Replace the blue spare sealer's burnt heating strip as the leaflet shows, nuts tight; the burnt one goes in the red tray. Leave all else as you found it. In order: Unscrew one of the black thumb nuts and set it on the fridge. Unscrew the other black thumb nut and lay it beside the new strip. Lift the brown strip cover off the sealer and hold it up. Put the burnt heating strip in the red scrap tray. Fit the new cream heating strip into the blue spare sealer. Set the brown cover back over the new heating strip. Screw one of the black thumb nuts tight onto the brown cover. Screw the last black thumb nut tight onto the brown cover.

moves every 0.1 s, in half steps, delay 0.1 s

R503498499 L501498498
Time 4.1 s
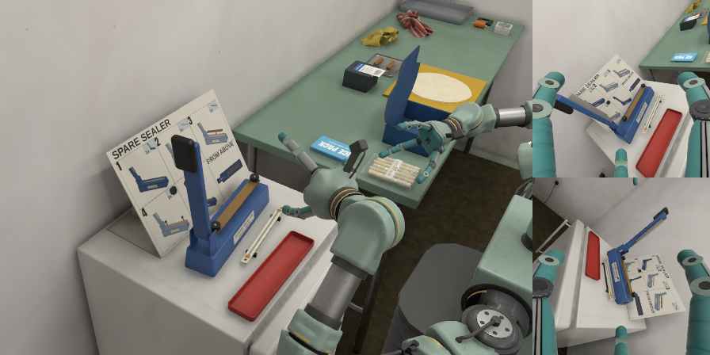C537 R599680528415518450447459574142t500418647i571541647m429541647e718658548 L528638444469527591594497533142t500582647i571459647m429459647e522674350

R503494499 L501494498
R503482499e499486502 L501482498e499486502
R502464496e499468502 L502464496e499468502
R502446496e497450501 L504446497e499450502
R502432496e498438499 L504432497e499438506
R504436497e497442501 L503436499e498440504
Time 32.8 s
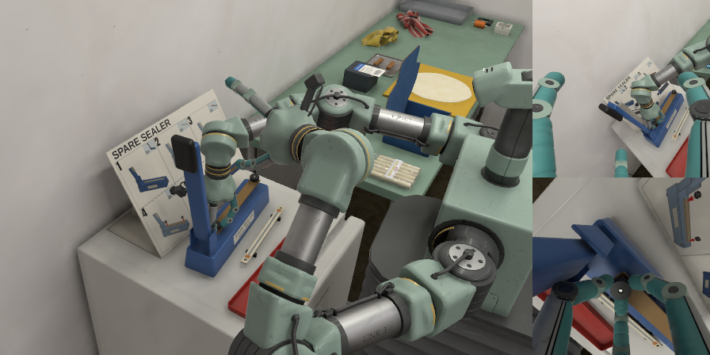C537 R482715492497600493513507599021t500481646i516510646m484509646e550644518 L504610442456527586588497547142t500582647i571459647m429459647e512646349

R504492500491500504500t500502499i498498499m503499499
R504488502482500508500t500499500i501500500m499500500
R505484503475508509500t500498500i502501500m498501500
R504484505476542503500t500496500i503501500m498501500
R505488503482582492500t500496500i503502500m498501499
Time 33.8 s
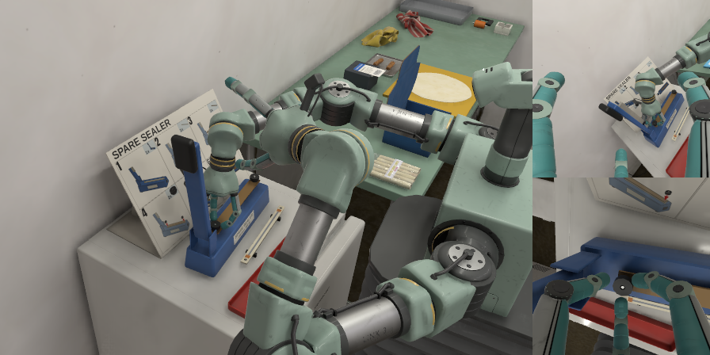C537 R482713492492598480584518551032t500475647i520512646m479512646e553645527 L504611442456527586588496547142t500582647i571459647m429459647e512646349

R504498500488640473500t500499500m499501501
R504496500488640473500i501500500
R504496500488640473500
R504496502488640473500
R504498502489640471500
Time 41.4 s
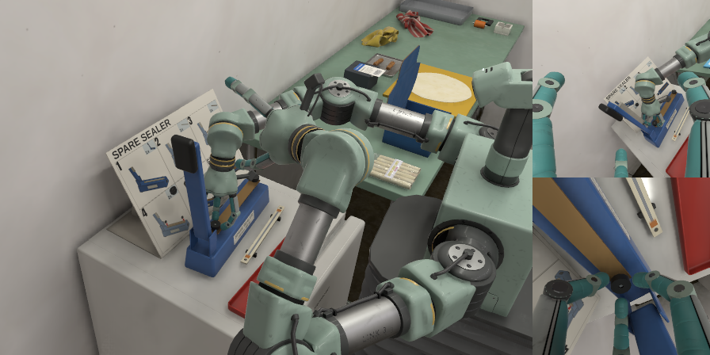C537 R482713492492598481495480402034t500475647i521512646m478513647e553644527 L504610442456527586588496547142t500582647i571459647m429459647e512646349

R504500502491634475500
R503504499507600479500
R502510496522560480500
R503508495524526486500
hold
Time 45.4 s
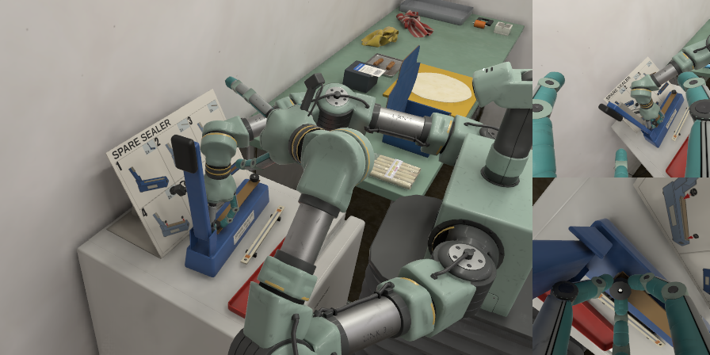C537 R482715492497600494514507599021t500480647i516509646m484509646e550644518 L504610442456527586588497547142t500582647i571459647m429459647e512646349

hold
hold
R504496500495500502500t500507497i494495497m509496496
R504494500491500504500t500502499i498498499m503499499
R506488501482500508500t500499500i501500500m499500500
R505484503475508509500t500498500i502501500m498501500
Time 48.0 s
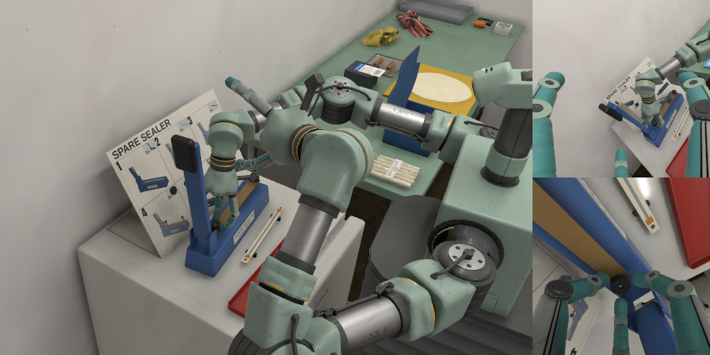C537 R482713492492598481477479405034t500475647i522512646m478512647e553643526 L504610442456527586588497547142t500582647i571459647m429459647e512646349

R503504499507600479500
R504510497521560482500
R502508496524526486500
hold
hold
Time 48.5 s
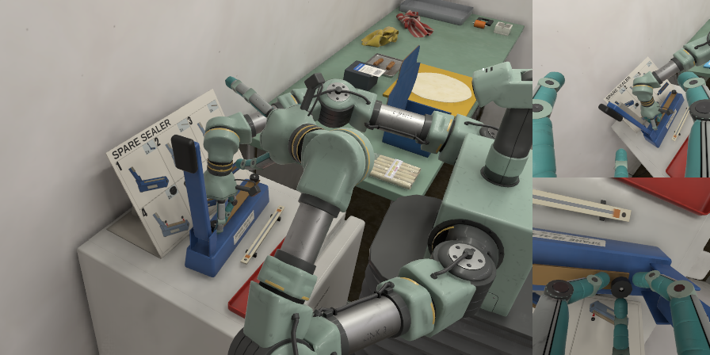C537 R482715492496600491429491430034t500475647i522512646m478512647e550643518 L504610442456527586588497547142t500582647i571459647m429459647e512646349

hold
hold
Ri500502501
Rt500505500i497499501m505498500
R504500500i496498500
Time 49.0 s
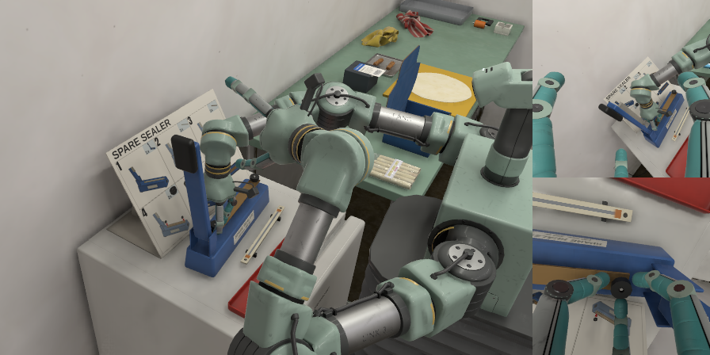C537 R482715492497600493429493430034t500475647i522513647m478512647e550643517 L504610442456527586588497547142t500582647i571459647m429459647e512646349

R506502501502500501500t500505500i495497500m505497500
Rt500503500i495497500m505497500
R506500501t500500499i495497500m505497500
Rt500502499i497498498m503498498
R504500500500492500500t500506498i494496496m507495496
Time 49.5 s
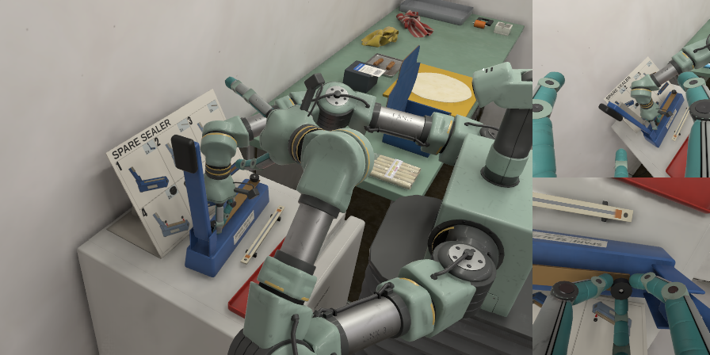C537 R482715492497600494429493430024t500479647i517510648m483510648e550642517 L504610442456527586588497547142t500582647i571459647m429459647e512646349

R504500500501458503500t500510497i490494494m511493494
R506498501502416505500t500510496i489493494m512493493
R506498501502382508500t500508497i491494496m510494495
R504498500504366509500t500506498i494495497m509496496
R504498500504360509500i494494497
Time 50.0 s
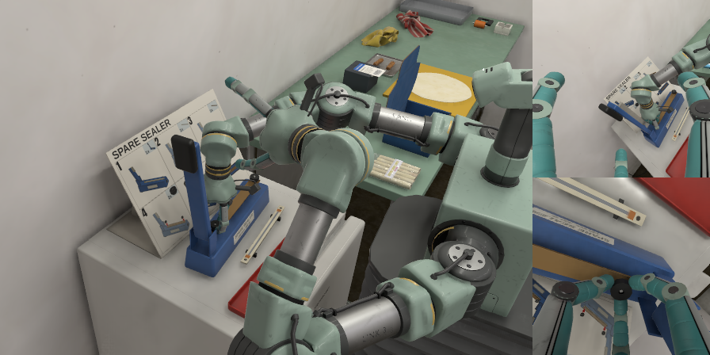C537 R482715492497600493463493407022t500481646i516510646m483509647e550643518 L504610442456527586588497547142t500582647i571459647m429459647e512646349

R504498500504358509500t500507497i493493496m511496495
R504498500504358509500m511495495
R504498500504356509500t500508496i491493495m512495494
R504498500504356509500t500509496m513494494
R504498500504356509500
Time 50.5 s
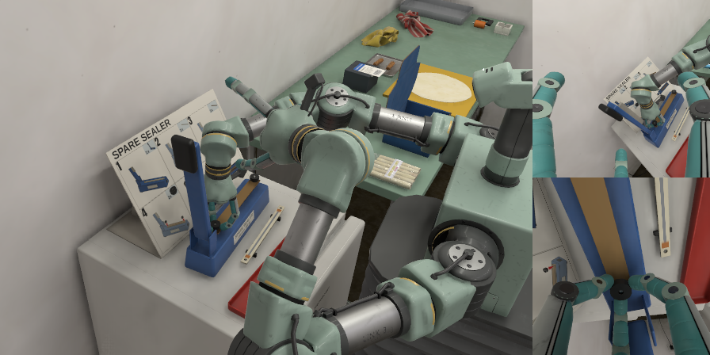C537 R482715492497600494545496411022t500481646i516510646m483509647e550643517 L504610442456527586588497547142t500582647i571459647m429459647e512646349

R504496500503356511500
R504496500503356511500m513495494
R504498500503356511500
R504498500504358509500
R504498500504358509500
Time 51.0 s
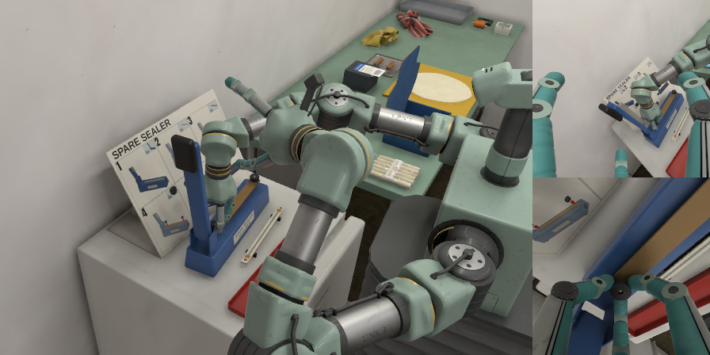C537 R482715492497600493600502495021t500481646i516510646m484509647e550643518 L504611442456527586588496547142t500582647i571459647m429459647e512646349

R504498500504358509500
R504498500503356511500
R504498500503356511500
R504498500503356511500
R504498500504364509500i491492496
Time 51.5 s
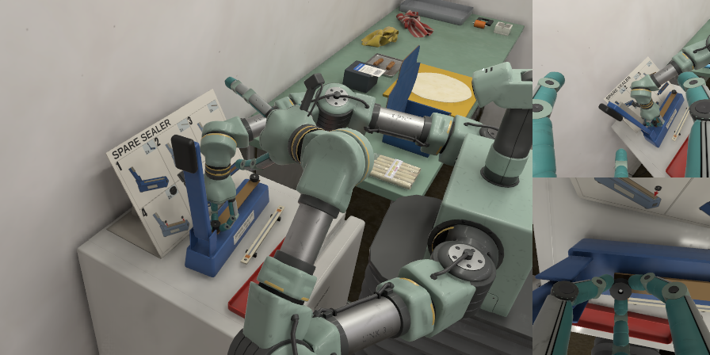C537 R482715492497600494563507578021t500481646i516510646m484509646e550643518 L504610442456527586588497547142t500582647i571459647m429459647e512646349

R504498500503398506500
hold
hold
hold
hold
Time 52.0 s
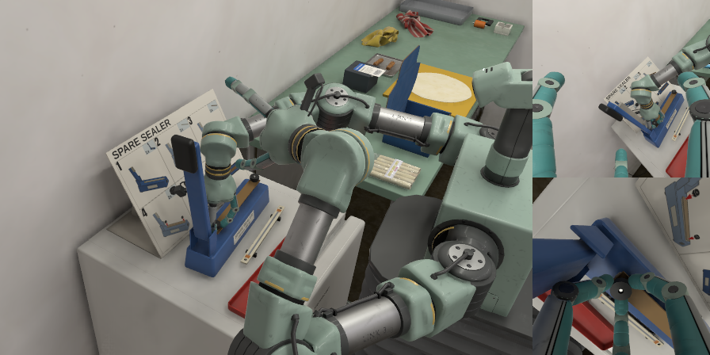C537 R482715492497600494514506599022t500481647i517509646m484509646e550643517 L504610442456527586588497547142t500582647i571459647m429459647e512646349

hold
R504496500495500502500t500507497i493495496m508496496
R504492500491500504500t500502499i497498499m503499499
R505488503482500508500t500499500i501500500m499500500
R505484503474506511500t500498500i502501500m499501500
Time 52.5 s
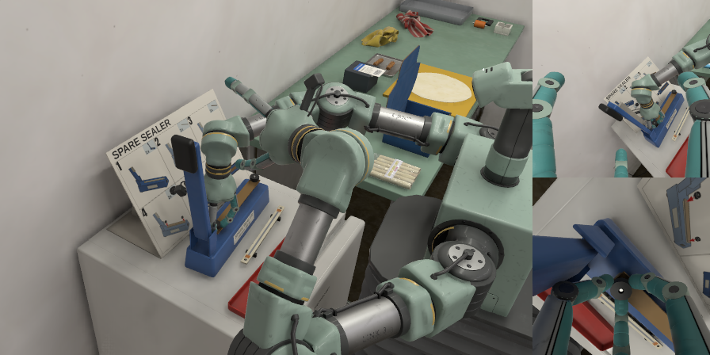C537 R482715492496600492513509599023t500480647i517510646m484510646e550643518 L504611442456527586588496547142t500582647i571459647m429459647e512646349

R504484505475542504500t500496500i503501500m498501500
R505488503479582493500t500495500i503501500m497502500
R504492502485616482500t500497500
R504496502488632475500i502501500m497501500
R504496502489636474500
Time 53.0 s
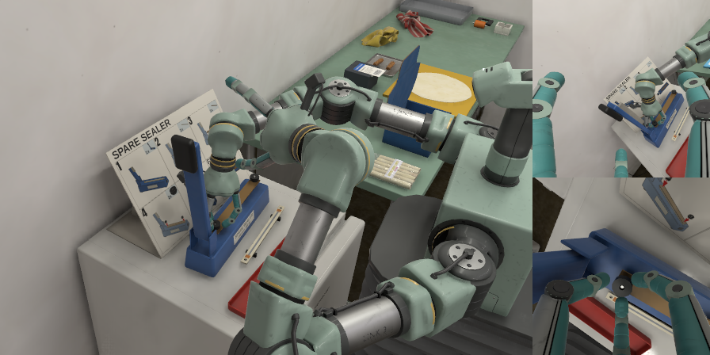C537 R482713492491598481559520578032t500475647i521511647m480512647e553644527 L504610442456527586588497547142t500582647i571459647m429459647e512646349

R504496502488638473500
R505496503488640473500i500501500
R505498503488640473500
R504498500488640473500
R504498500488640473500
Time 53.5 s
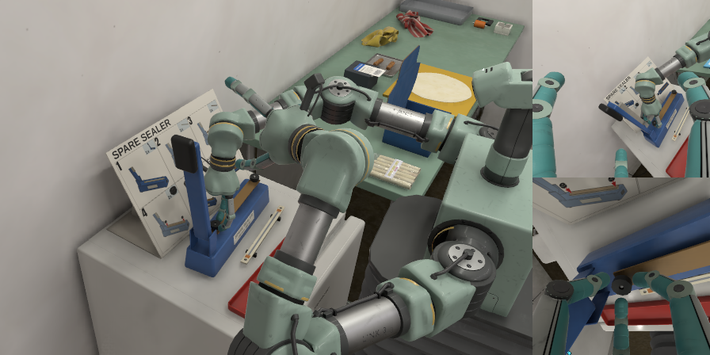C537 R482713492492598481600508498033t500475647i521513647m479512647e553643527 L504610442456527586588497547142t500582647i571459647m429459647e512646349

R503496499488640473500e495498488
R504496500489640474500
R504496500489640474500
R504498500488640473500
R504498500488642473500
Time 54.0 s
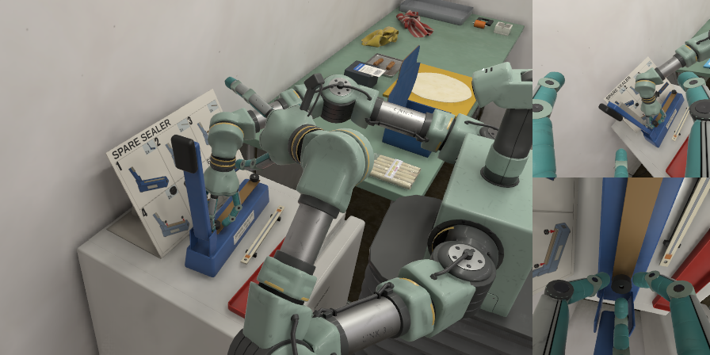C537 R482713492491598481558490419033t500475647i521513647m479512647e553642526 L504610442456527586588496547142t500582647i571459647m429459647e512646349

R504498502488640473500
R504498500488640473500
R504498500488640473500
R504496500488640473500
R504498500492634473500
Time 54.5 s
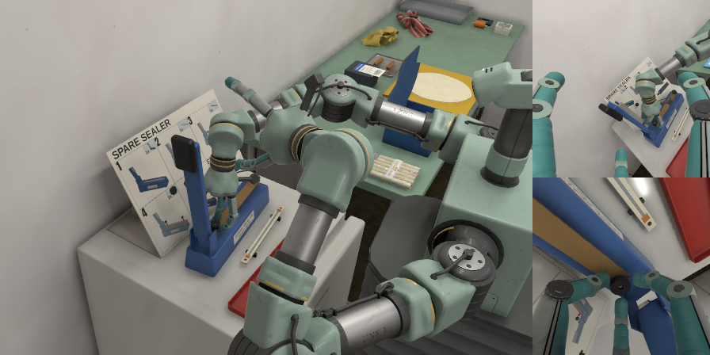C537 R482713492491598481468479408033t500475647i521513647m479512647e553641526 L504610442456527586588497547142t500582647i571459647m429459647e512646349

R503504499506600476500
R502510496522560480500
R502508496524526486500
hold
hold
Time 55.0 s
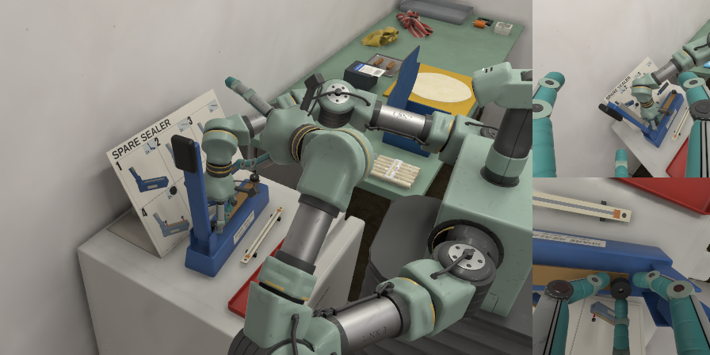C537 R482715492497600492429493430033t500475647i522512647m479512647e550641517 L504611441456527586588496547142t500582647i571459647m429459647e512646349

hold
Ri500501500
hold
Rt500504500i496498500m504498500
R505500498t500505500i496497500m505497500
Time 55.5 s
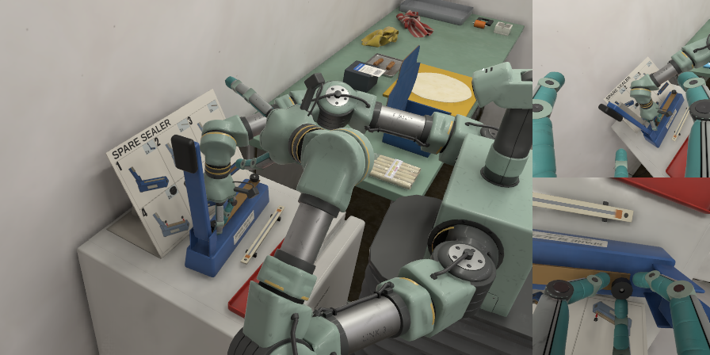C537 R482715492497600493429494430032t500476647i521512647m479512647e550641516 L504610442456527586588497547142t500582647i571459647m429459647e512646349

Rt500505500i496497500
Rt500505500i495497500m505497500
Rt500500499i495497500m501500500
Rt500502499i498499499m503498499
Rt500505497i494497496m507496496
Rt500505499i496497497m507496497
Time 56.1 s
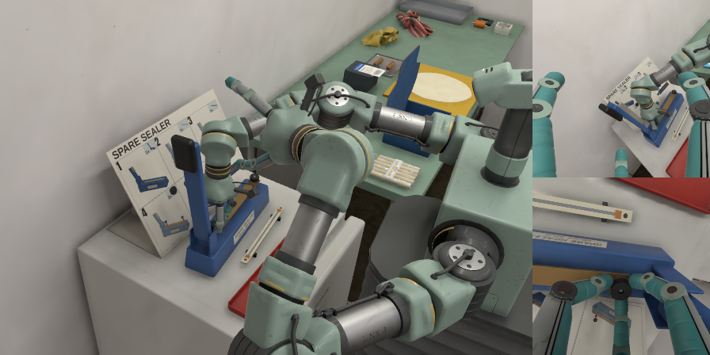C537 R482715492497600493429494430024t500480647i517510647m482510647e550641516 L504610442456527586588497547142t500582647i571459647m429459647e512646349

hold
Rm505497498
R504498500501492503500
R504498500503458504500t500504498
R504498500503416506500
R504498500502382508500
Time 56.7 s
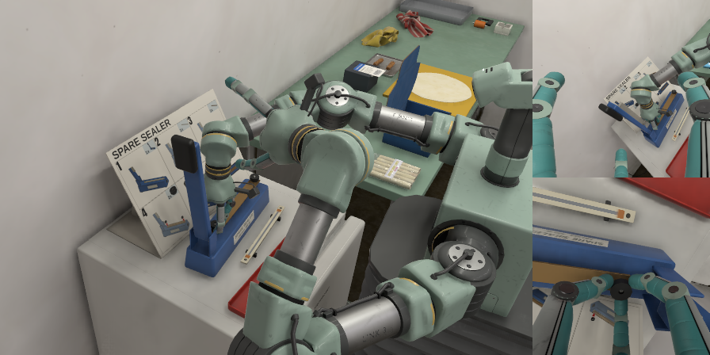C537 R482715492497600494441493419023t500480647i517510646m483510647e550641516 L504610442456527586588497547142t500582647i571459647m429459647e512646349

R504498500502366508500
R504498502504360509500
R504498500504358509500t500505498i495497498m507497497
R504498500504358509500t500506498i495496498
R504498500504356509500i494495497m508497496
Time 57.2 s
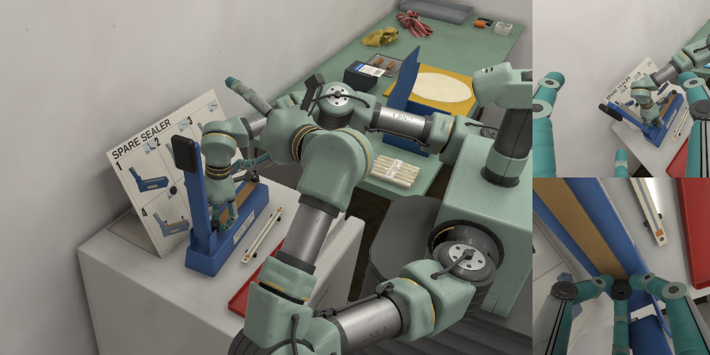C537 R482715492497600494528495404023t500481646i516510646m482509647e550642517 L504610442456527586588497547142t500582647i571459647m429459647e512646349

R504498500504356509500m509497496
R504498500503356511500
R504498500503356511500m508498497
R504498500503356511500
R504498500504356509500
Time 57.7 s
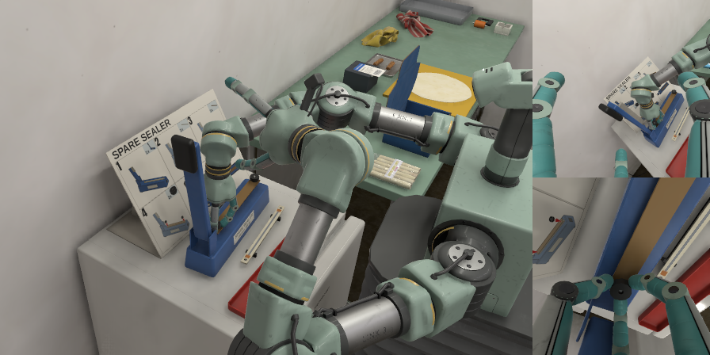C537 R482715492497600493594501467022t500481647i516510646m483509647e550642517 L504610442456527586588497547142t500582647i571459647m429459647e512646349

R504498500504358509500
R504498500504358509500i496494498
R504498500503358511500
R504498500503356511500
R504498500503356511500
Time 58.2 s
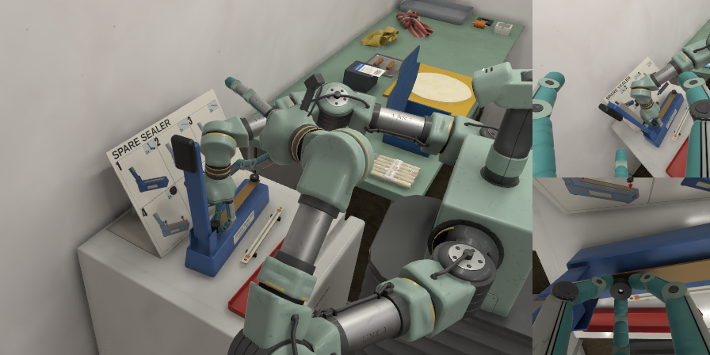C537 R482715492497600494582506557022t500480647i517509646m484509646e550643517 L504610442456527586588497547142t500582647i571459647m429459647e512646349

R504498500504356509500
R504498500504364509500
R504500500503398506500
Ri493496497
R504500500501474503500
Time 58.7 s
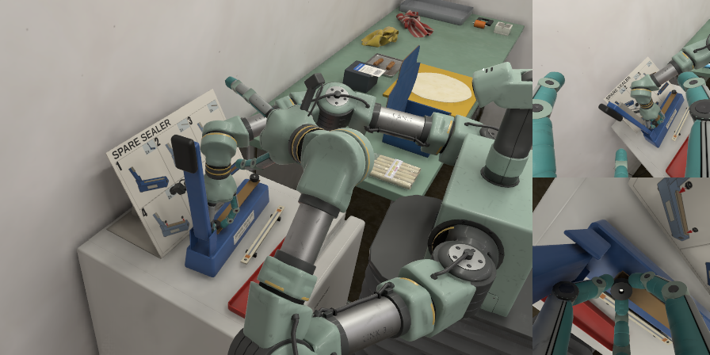C537 R482715492497600494517507598023t500481647i518509647m484510646e550643517 L504610442456527586588497547142t500582647i571459647m429459647e512646349

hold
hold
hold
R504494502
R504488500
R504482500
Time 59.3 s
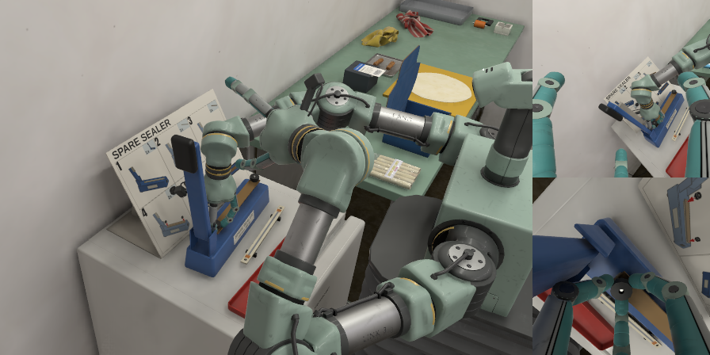C537 R482715492497600494512507599023t500481647i517509647m484510646e550643518 L504610442456527586588497547142t500582647i571459647m429459647e512646349

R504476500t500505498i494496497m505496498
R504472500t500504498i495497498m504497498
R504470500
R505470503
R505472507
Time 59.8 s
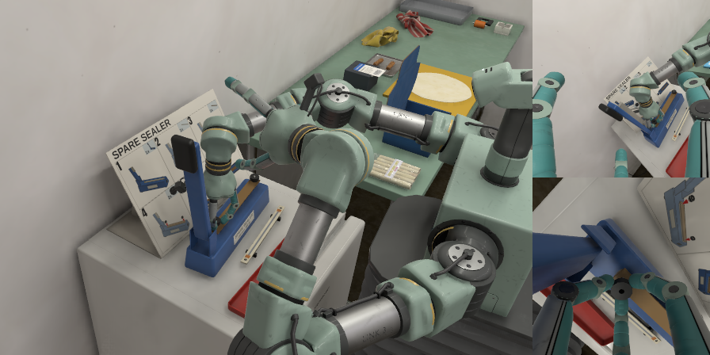C537 R482712491497600494513507599022t500481646i517509647m484510646e550640518 L504610442456527586588496547142t500582647i571459647m429459647e512646349

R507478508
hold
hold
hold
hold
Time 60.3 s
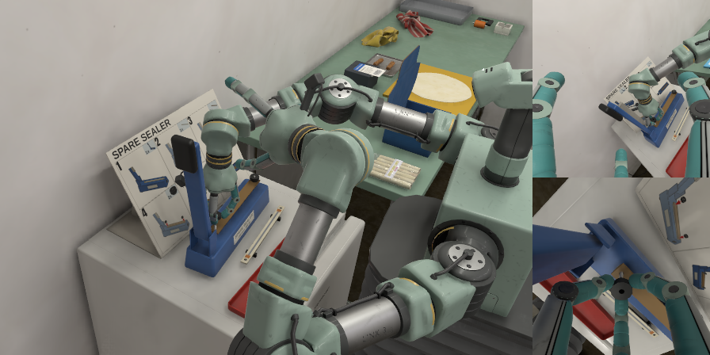C537 R482708492497600494513507599022t500481646i517509647m484510646e551638518 L504610442456527586588497547142t500582647i571459647m429459647e512646349

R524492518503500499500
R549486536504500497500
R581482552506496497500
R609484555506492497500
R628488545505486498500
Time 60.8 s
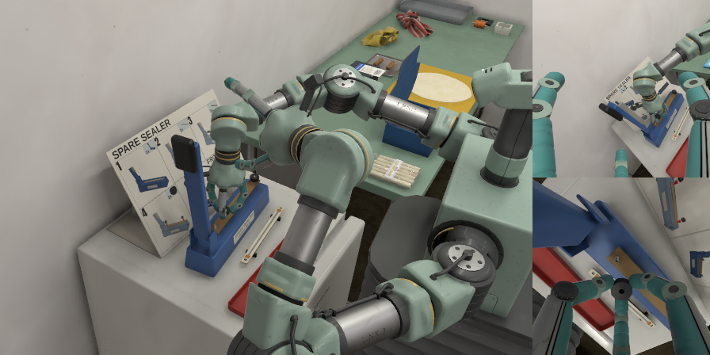C537 R489707497498600496512504599022t500481646i517509647m484510646e554635525 L504611442456527586588496547142t500582647i571459647m429459647e512646349

R638492535504482497500
R644496524504480497500i493496497m505497498e566456587
R643496522504478497500t500505499m506496498
R645498523504478497500t500505498i492496496m506496497
R642498528504480497500
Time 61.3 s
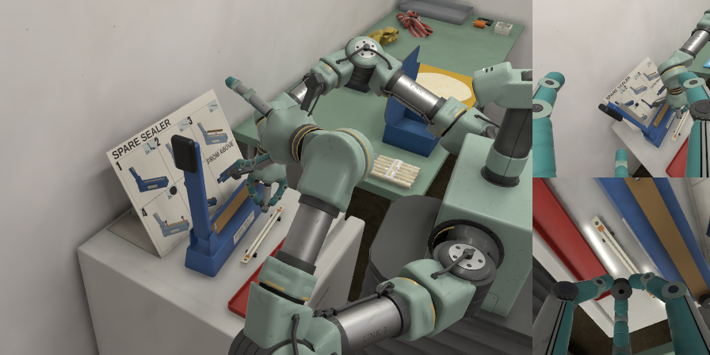C537 R515706503499600499500501600022t500481647i517509647m484509647e567625544 L504610442456527586588497547142t500582647i571459647m429459647e512646349

R632502547501484498500
R617506569501490498500i493496497m507497497
R595522593i495497498m506498498
R574538602501500498500t500504499m505498498
R551570585501500498500
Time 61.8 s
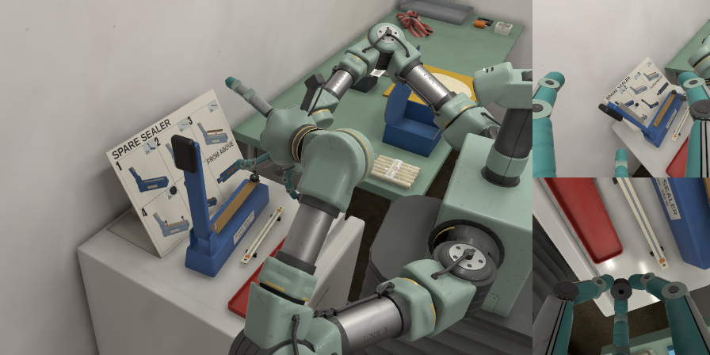C537 R539708516499600500492500600022t500481646i517510646m483510647e586622562 L504610442456527586588497547142t500582647i571459647m429459647e512646349

R533598559501498498500
R518614533501496498500i495497498
R510612515500494500500
R506596506
R505576503e480548498
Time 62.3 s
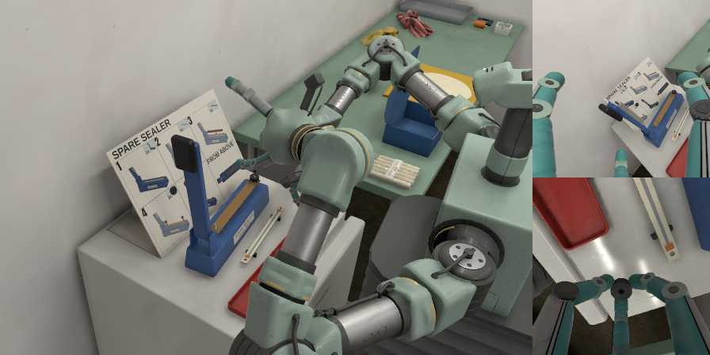C537 R543726524500600500490500599022t500481647i517510647m483509647e587632567 L504611442456527586588496547142t500582647i571459647m429459647e512646349

R504556500
R504540500
hold
R503510499
R502502501
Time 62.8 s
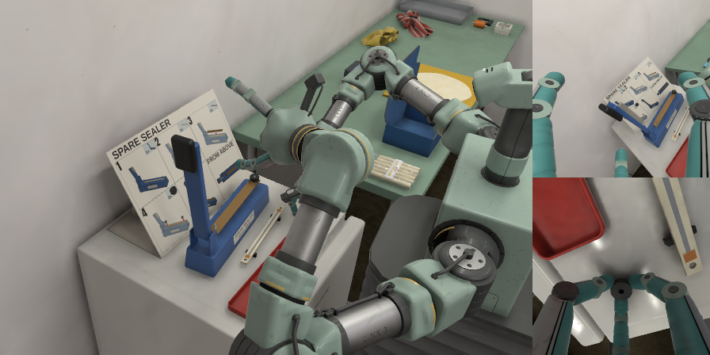C537 R543736524500600500489500599022t500481647i517510647m483509647e585639567 L504610442456527586588497547142t500582647i571459647m429459647e512646349

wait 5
R500500500
hold
hold
Rt500504498i494496497m506498498
Rt500505498
Ri493495497m507497497
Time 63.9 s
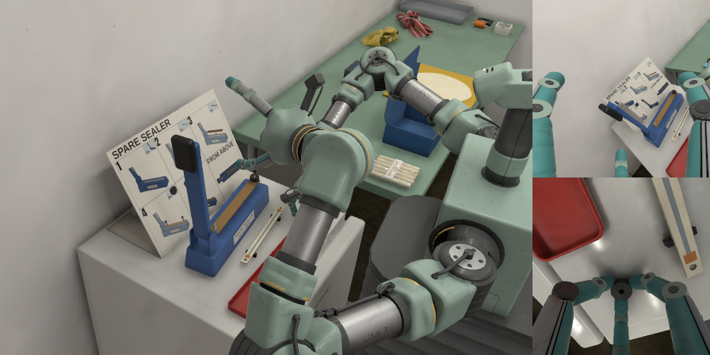C537 R543737524500600500489500599022t500481647i517510646m483510647e584640567 L504610442456527586588497547142t500582647i571459647m429459647e512646349

hold
Rt500503499i496498499m504498499
Rt500499500i500501500m500500501
Rt500498500i501501500m498501500
Rt500497500i503501500m497502500
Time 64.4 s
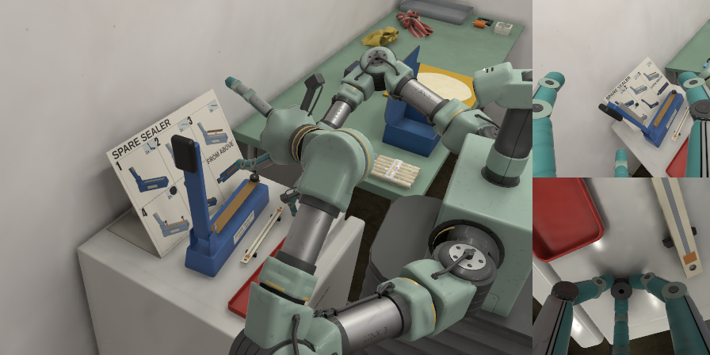C537 R543737524500600500489500599024t500480647i517510647m483510647e584640567 L504610442456527586588497547142t500582647i571459647m429459647e512646349

R504500502t500497500i503502500m496502500
Rt500492500i507504500m492505500
Rt500489500i510506500m490506500
Rt500489500i510506500m490506500
Rt500492500i508505500m493504500
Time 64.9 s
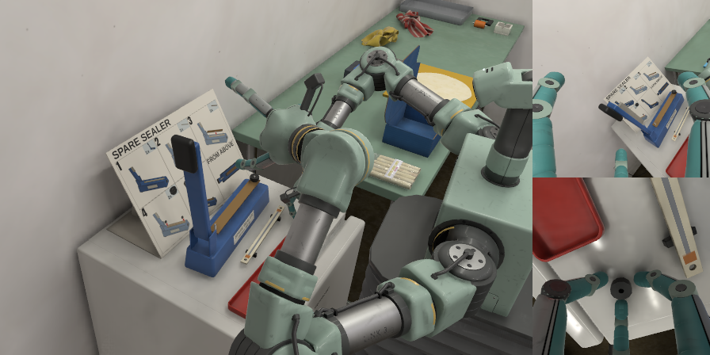C537 R543737524500600500489500599045t500469646i526515646m474515646e584640567 L504610442456527586588497547142t500582647i571459647m429459647e512646349

hold
R502494501t500502499i498499499m502499499
R502486501t500508499i490494498m509495498
R502472501t500513497i485491495m515491495
R503454499i486492496m513492496
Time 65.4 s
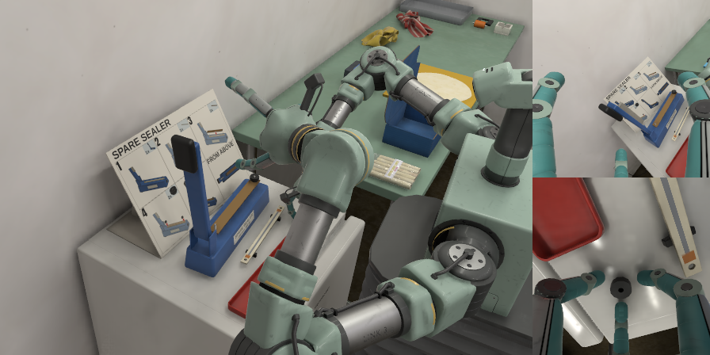C537 R543735525500600500489500599035t500473645i522512644m478513644e585639567 L504610442456527586588497547142t500582647i571459647m429459647e512646349

R500432500500506500500t500497501i504503502m496502502
R496408503500518500500t500493503
R483396511500546500500
R467398518500580500500
R454412525500610500500
